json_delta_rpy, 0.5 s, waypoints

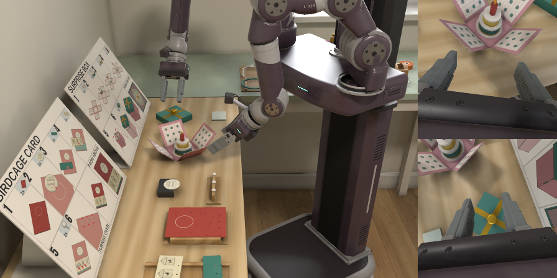R 393 -318 891, 40 49 -77, 77 -64 0, 46. L 371 -25 872, 43 -58 -69, -81 -59 0, 94. Base. Camera 947 994 1592, -40 -75 -52, -88 48 -3

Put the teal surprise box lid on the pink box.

{"right": {"position": {"x": -21.1, "y": -24.3, "z": 1.5}, "rotation": {"roll": 0.2, "pitch": 0.1, "yaw": -14.4}}, "left": {"position": {"x": -7.4, "y": -1.4, "z": -3.8}, "rotation": {"roll": -0.6, "pitch": -0.2, "yaw": 1.8}}}
